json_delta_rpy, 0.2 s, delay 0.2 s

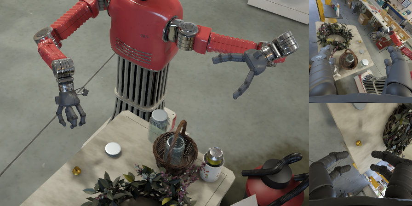R 665 89 926, 35 45 -83, 19 83 53, 48, tips 18 -33 132, 18 31 131, -18 31 131, -18 -31 131. L 358 547 1233, 68 -55 -48, -41 -83 37, 126, tips 18 74 147, 18 -74 147, -18 -74 147, -18 74 147. Camera 1495 862 2237, -62 -32 -71, -54 84 9

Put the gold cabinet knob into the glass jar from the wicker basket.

{"right": {"position": {"x": 19.5, "y": 19.4, "z": -29.0}, "rotation": {"roll": -7.7, "pitch": -7.2, "yaw": 9.7}, "grip": 0.37, "thumb": {"thumb_x": 0.0, "thumb_y": 1.3, "thumb_z": -1.4}}}
